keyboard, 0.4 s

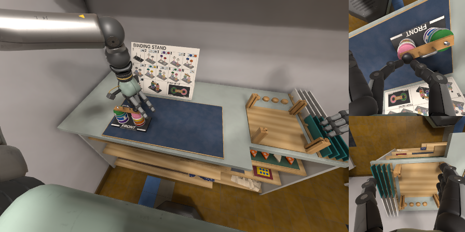R 577 356 232, 0 100 0, -98 0 20, 126, tips 0 -75 145, 23 74 147, 0 74 147, -23 74 147. L -187 440 434, 0 100 0, -79 0 61, 12, tips 0 16 145, 23 -103 129, 0 -14 147, -23 -102 129. Base. Head 12 50. Camera 596, 0 77 64, 100 0 0

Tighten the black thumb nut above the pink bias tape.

L> q45
